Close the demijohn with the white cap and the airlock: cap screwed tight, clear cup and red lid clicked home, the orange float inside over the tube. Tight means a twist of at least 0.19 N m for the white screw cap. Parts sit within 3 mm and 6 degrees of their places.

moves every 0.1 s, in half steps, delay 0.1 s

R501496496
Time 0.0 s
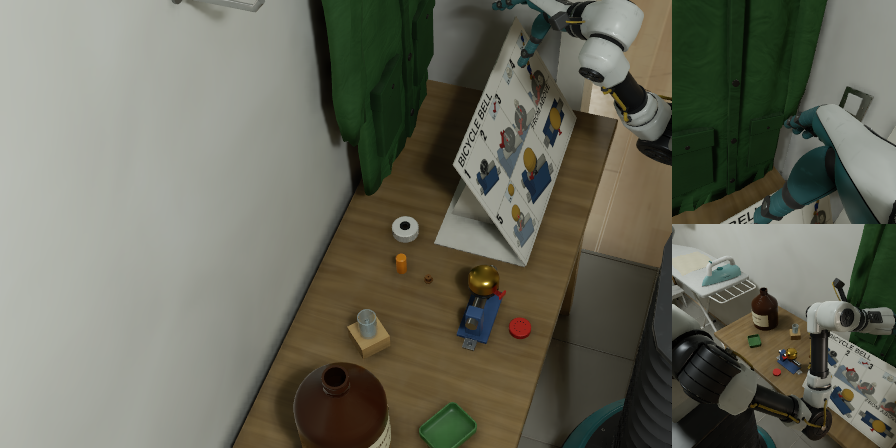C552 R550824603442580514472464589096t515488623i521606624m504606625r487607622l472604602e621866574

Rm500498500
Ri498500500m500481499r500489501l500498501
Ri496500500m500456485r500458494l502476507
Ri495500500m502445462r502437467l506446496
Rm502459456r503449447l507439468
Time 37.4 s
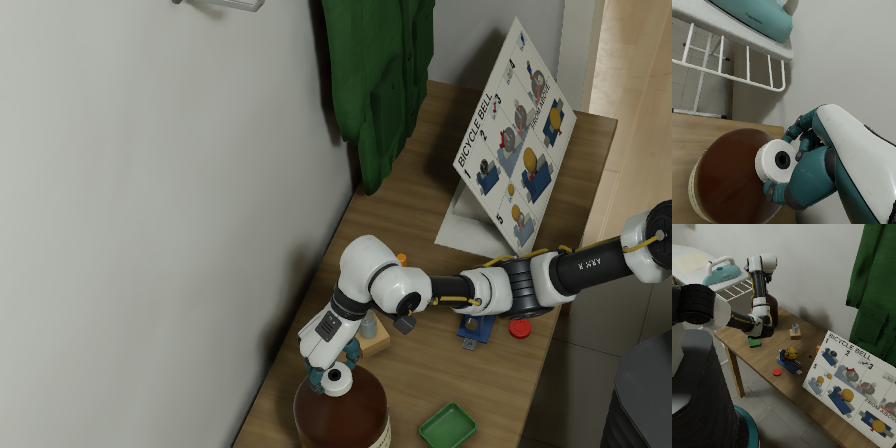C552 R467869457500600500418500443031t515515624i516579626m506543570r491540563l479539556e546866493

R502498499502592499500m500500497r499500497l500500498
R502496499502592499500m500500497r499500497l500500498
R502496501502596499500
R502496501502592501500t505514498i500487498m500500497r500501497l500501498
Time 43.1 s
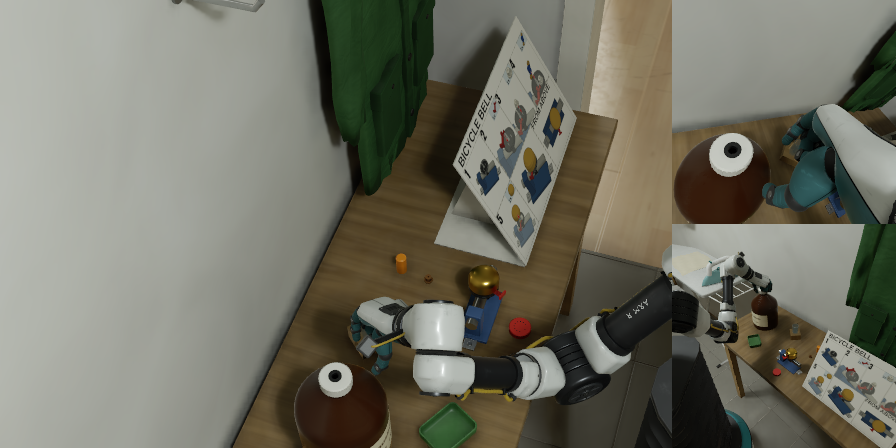C552 R481864467470595490457496590033t515513624i515579625m506543574r490540566l479539559e563872458

R515582602483532529500t500498500i500504500m500500501r500500501
R515584600489530528500r500500501l500500501
R514586598493526527500l500500501
R512584598495524526500t500498500
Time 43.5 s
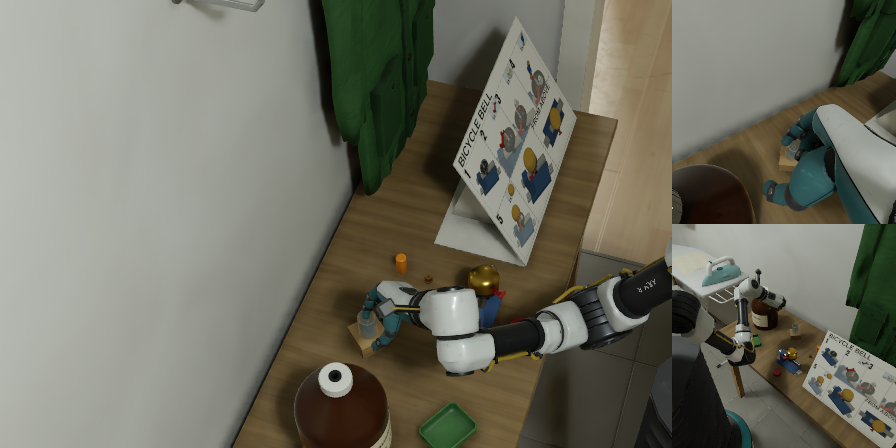C552 R482879485452587488475499597031t515515624i515578625m506543574r490540566l479539559e578880486

R512582596495520526500
R512578590496518524500
R511562570497512519500
R509542547497508513500
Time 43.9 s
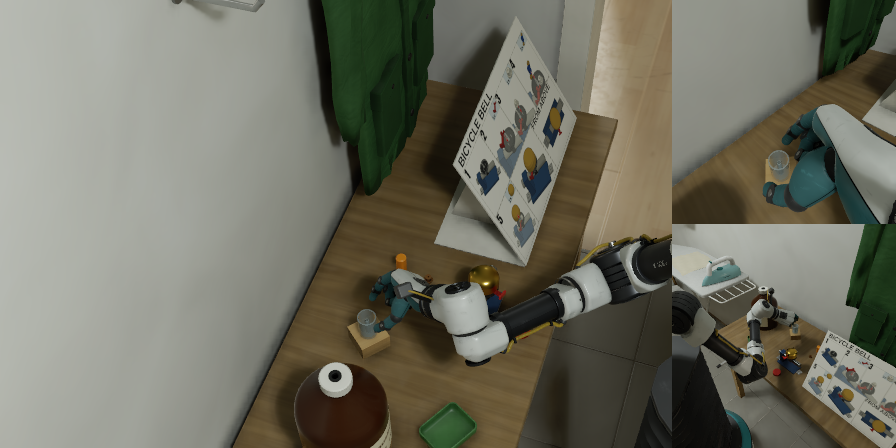C552 R484897506435576494490500599033t515513624i515580625m506544574r490540566l479539560e592877507

R505520526500504508500
R503506510
hold
hold
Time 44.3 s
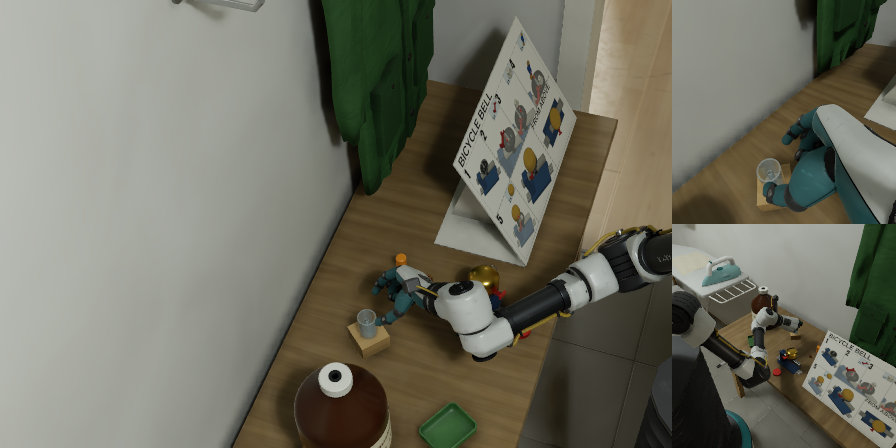C552 R484902511431572495492500600033t515513624i515580625m506544574r490540566l479539560e596875512

R495510497t500501500i500499500
R489524497t500506500i500495500m500500499r500500499l500500499
R484536496498500499500t500501500i500500501m499500500r500500501l501500500
R482540495t500506500i500495500m500500499r500500499l500500499
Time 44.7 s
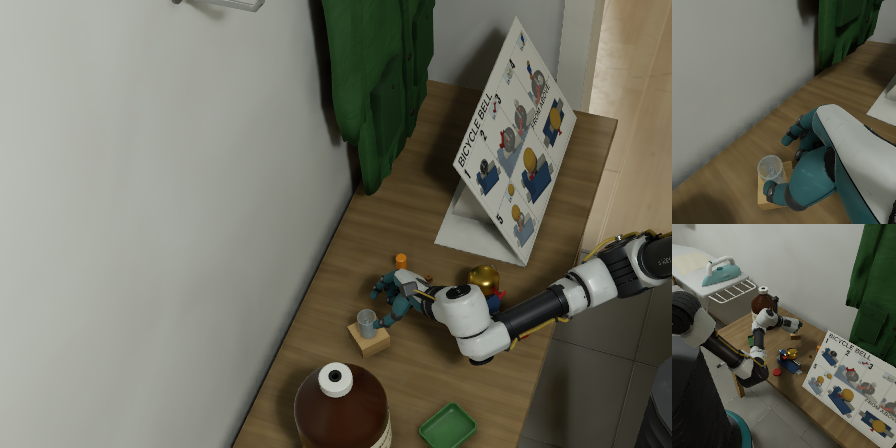C552 R483905511431572495492500600029t515516624i515577625m506544574r490540566l479539559e596877509

R482540496t500499500i500501500m500500501r500500501l500500501
R485532498t500504500i500494500
R491520498t500504500i500495500
R496510499
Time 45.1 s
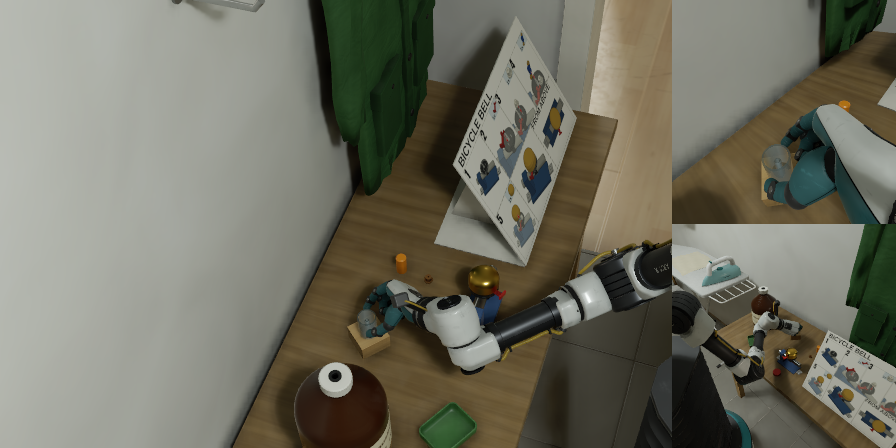C552 R479913510431573494492501600026t515518624i515575626m506543575r490540566l478539560e593879504

R499502498t500504500i500494500
Rt500504500i500495500
Ri500499500
Ri500496499m500500499r500500499l501500499
Rt500508498i501491497m500500497r500500497l501500497
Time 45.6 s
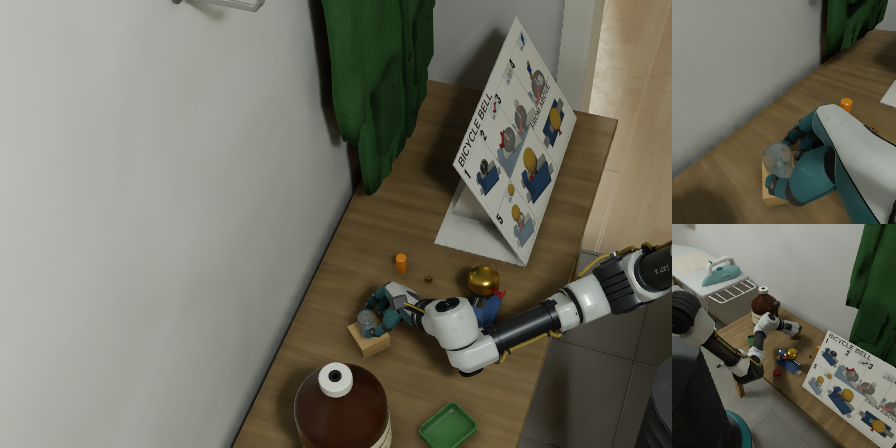C552 R479914510431573494492501600020t515522625i515571626m506543575r490540567l478539560e593879503

R502486499t501512497i502486496
R502464499m500500497r500500497l501500497
R501440498t501513497i501488498m500500497r500500497l501500497
R501426498500502500500t500509499i500492499m500500497r500500497
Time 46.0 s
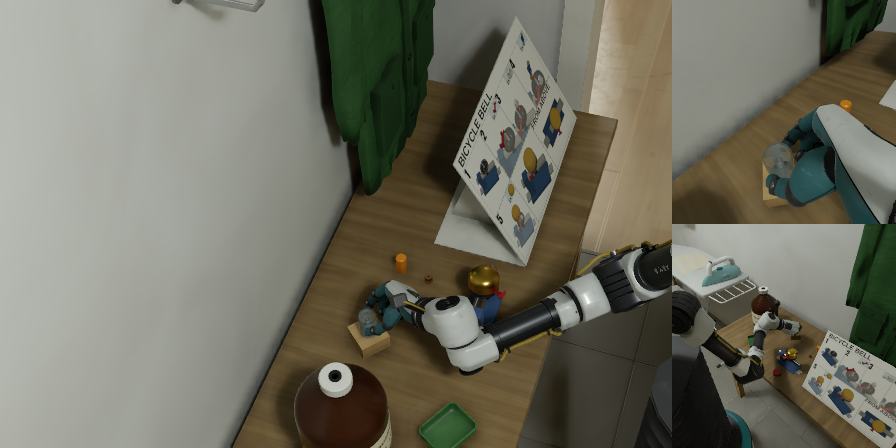C552 R479911510431572494492501600018t515523624i516569625m506543572r490540564l479539557e593879504

R500412485t500505499i500495499m500500497r500500497l500500498
R499400465499500498500m500500497r500501497l500501498
R498392440499496498500t501507499i501493499m500500497
R499390421500492500500t501509499i501492499m500500497r500501498
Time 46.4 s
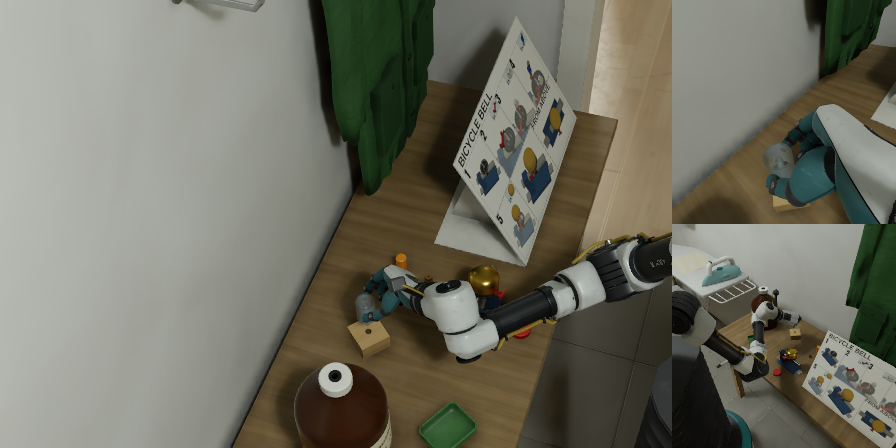C552 R479895508432573494493501600019t515522624i515569625m506544568r490540560l479539554e590876507

R501392413500490500500t501510498i501491498r500501498l500501499
R503392410500486500500t501511498i501489498m500501498l500501498
R502392408500484500500t501512497i501488497m500501498
R502392408500484500500t501510498i501489498r499501499l500501499
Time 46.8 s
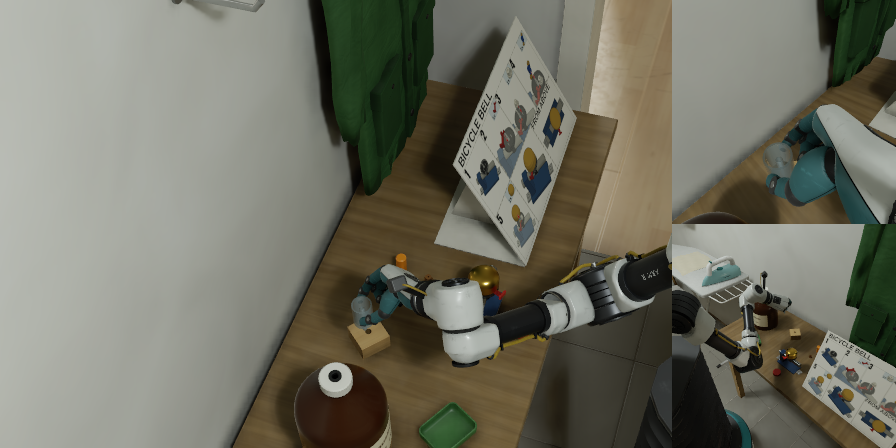C552 R479874492432573490486501599018t515523624i515569625m506544565r490541558l479541552e581879494

R500396409500482500500t501509498i501491498r499501499l500501499
R498400409501480502500t501505499i501495499
R497416420501482502500m500500501r500501500l500500501
R495438435501486502500t500505499m500500502r500500501
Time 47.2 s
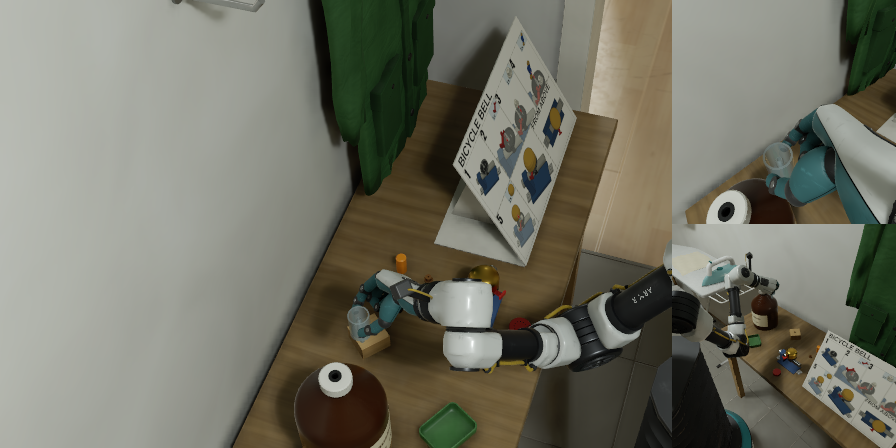C552 R479854473434573482474501597019t515523624i515569626m506545563r490542557l478542551e570877473

R495464458501490502500i501494499r500500502l501499502
R499484480
R503494495500498500500
hold
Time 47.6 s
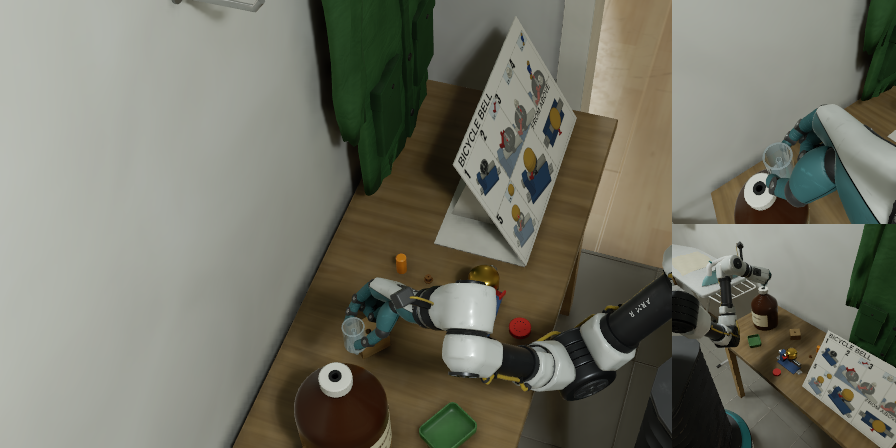C552 R478846464435572477467500594019t515523624i515570626m506545565r490542558l479541553e566874461

hold
R483496484
R464498468
R457504462
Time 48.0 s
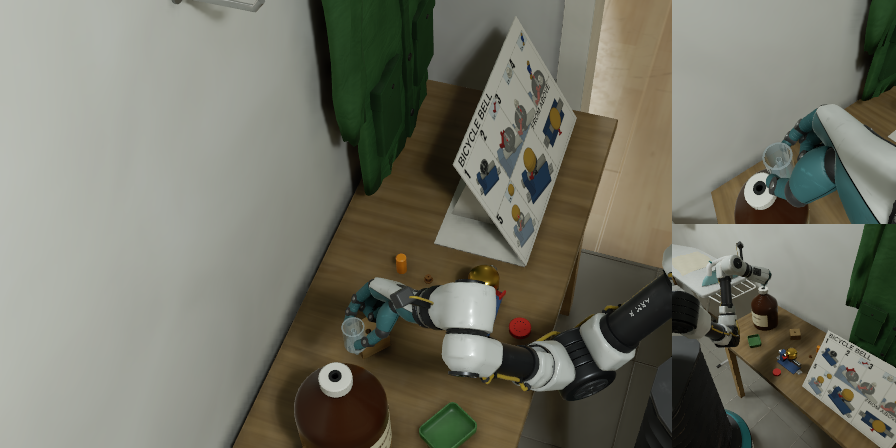C552 R477846463435573477467501594019t515523624i515570626m506545565r490542559l479541553e565874460

R461508465
R476510480
R491510490
R499510498
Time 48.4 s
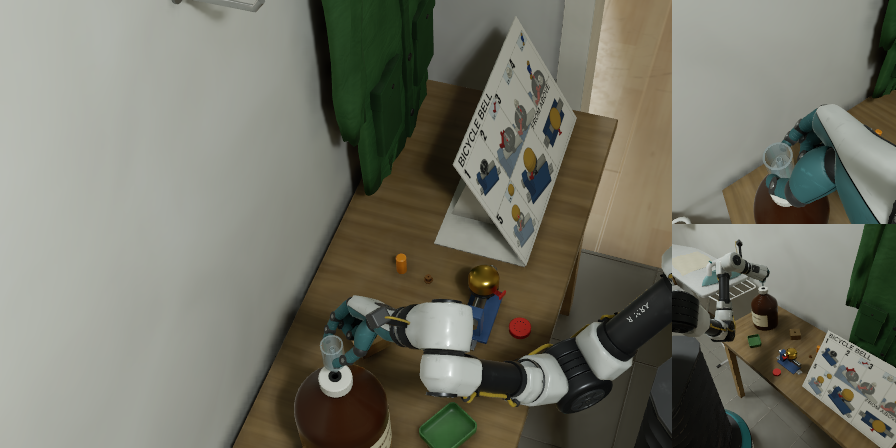C552 R469848457435573477467501594019t515523624i515570626m506545565r490542559l479541553e563871454

R502510499
R504510499
R504508499
R504508499
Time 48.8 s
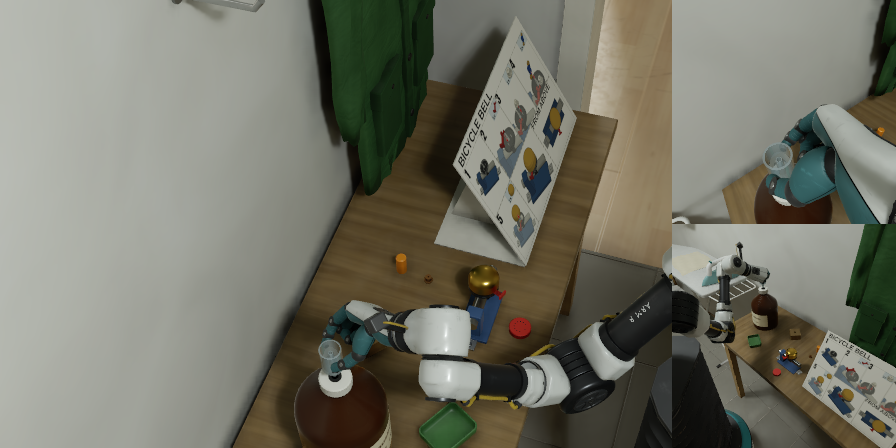C552 R468851457435573477467501594019t515523624i515570626m506545565r490542559l479541553e564872454

R502508499
R502506499
hold
hold
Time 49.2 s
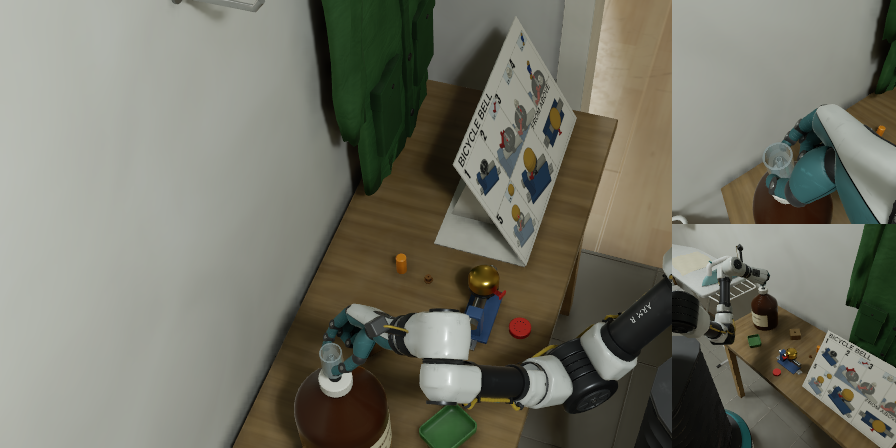C552 R468853457435573477467501594019t515523624i515570626m506545565r490542559l479541553e566873455

hold
hold
hold
R504494499
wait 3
R504506499t501507499i501492498m500500501
R504518499t501513497i501487496
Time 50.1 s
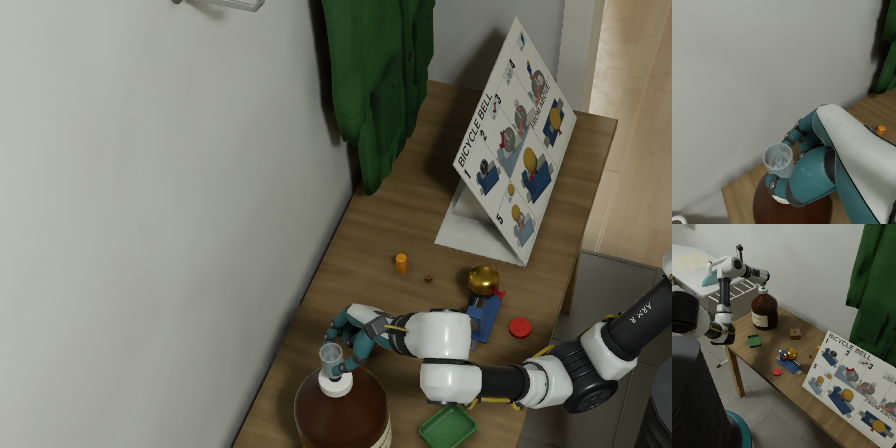C552 R468853457435573477467501594019t515523624i515570626m506545565r490542559l479541553e566873455

R502524499t502519496i503482495m500500499r500500499l500500499
R502520499t502519495r500500498
R502518499m500500498r500501498l500501498
R504518499i501482495
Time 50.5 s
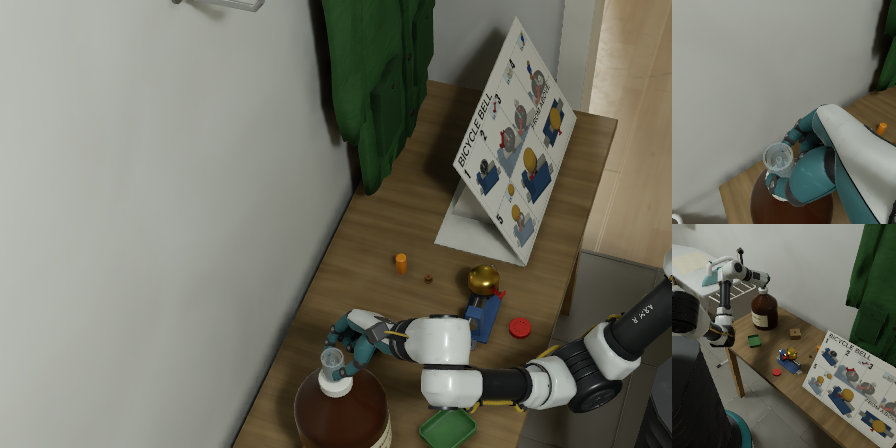C552 R468857457435573477467501594018t516523624i516568625m506545565r490542558l478541552e568875456

R504516499i501482495m500500499r500501499
R504518499502500499500t500520495i502480494
R501522498t499524493i503476492
R501526498t499528491i504473490
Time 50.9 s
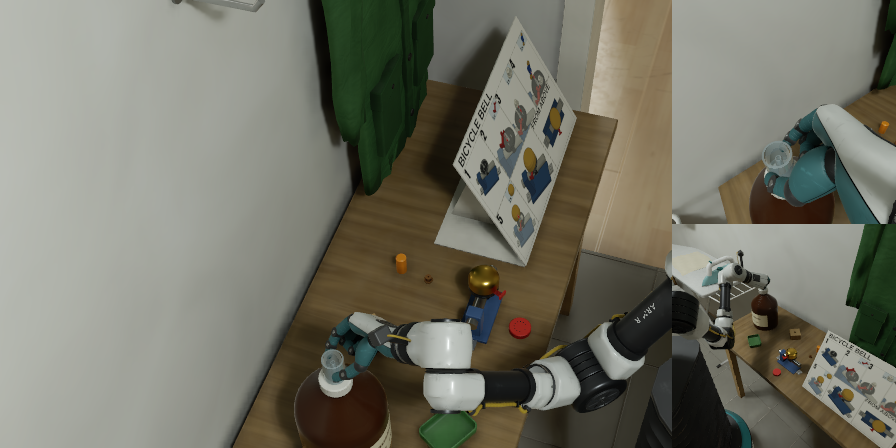C552 R468859457434572477467500594018t518524624i516569625m506545563r490543556l478542551e569876457

R501526498t499532489i504469488
R501526498t499535486i504466486m500501499
R499526498t500539484i503463483
hold
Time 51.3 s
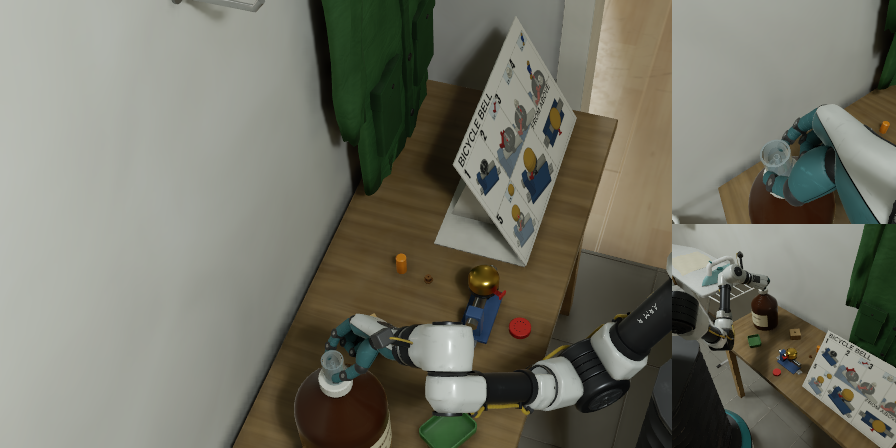C552 R469860457433571477467499594017t520524624i518568625m506545563r490543556l478542551e570877457

hold
hold
R499500498t498531489i502469488r500500499
R501482498t498526492i502474491
R499480498t497522493i500478493
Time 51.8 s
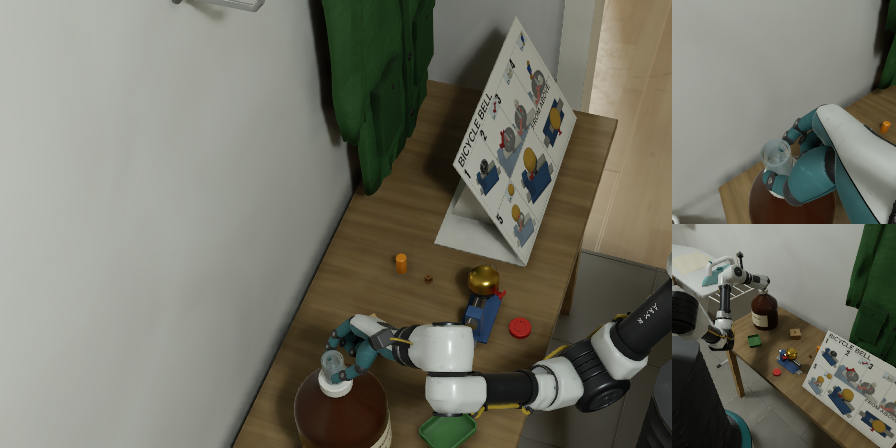C552 R469860457434571477467499594017t520524624i519568625m506546563r490543556l478542551e570877457

Rt498520495i498481494
R504486499t500518495i499483495
Rt502517496i501485496
Rt502516496i502486496
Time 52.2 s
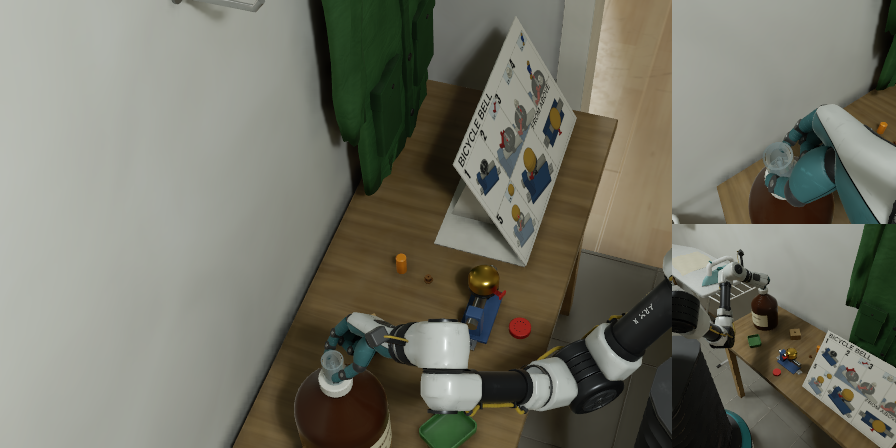C552 R468859457435573477467500594019t516523624i515568625m506546563r490543556l478542551e569875456

Rt501508498i501492498
R506488498t500501500i501500500
R506476498t500498500i500502500
R504456499t500496500i500504500
R506446507498504499500t501498500i500502500
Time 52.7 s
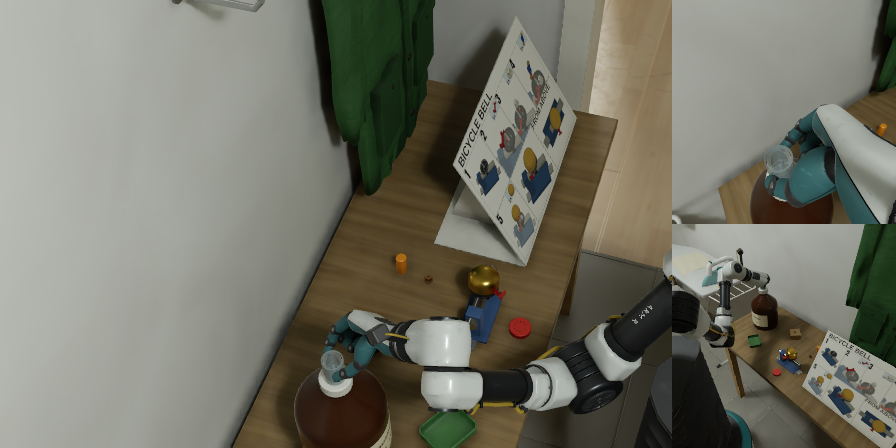C552 R468856457435572478467500594022t516521624i515571625m506546563r490543556l478542551e568875456

R511444518495514497500t500498500
R523454546496526495500t499500500m500499505r500499502l500499501
R536474579498536494500t499501500m500498507r500498506l501498505
R543504606500542492500i500501500m500498507r500499505l500498504
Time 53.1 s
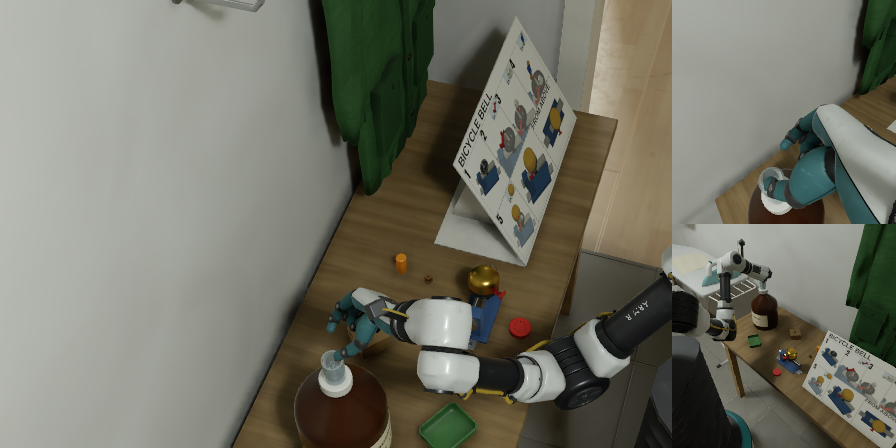C552 R471847463434573484478503598024t516519624i515572625m506545565r490542557l478541551e562870455

R543536613502544491500m500500506r500499503l501498504
R538562610504542493500m500500505r500498503l500499504
R534578603505540496500m500500502r500498504
R531584599504538499500m500500502r500499503
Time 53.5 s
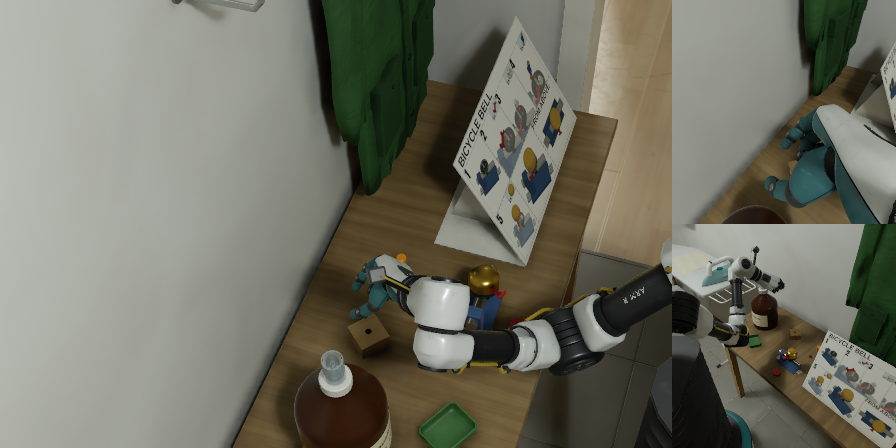C552 R479855486436576503507502600023t515520624i515573625m506543573r490540562l479539557e563873471

R531586599504538499500r500500502l501500502
R531588597502536499500t500501500r500501501
R531590597502536501500r500501501
R531590597502534501500
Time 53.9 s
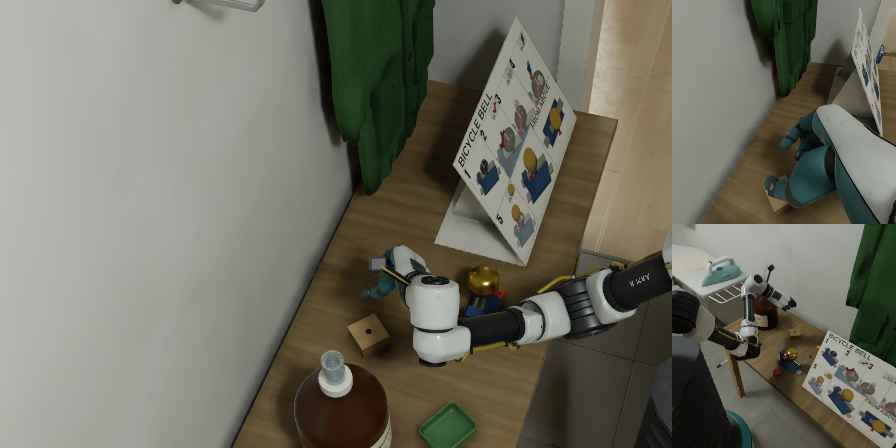C552 R484873506439576521532500595023t515520624i515573625m506543574r490540565l479539560e572876488

R533588597502534501500
R534586594502532501500
R536588596502532501500
R538586593503530503500
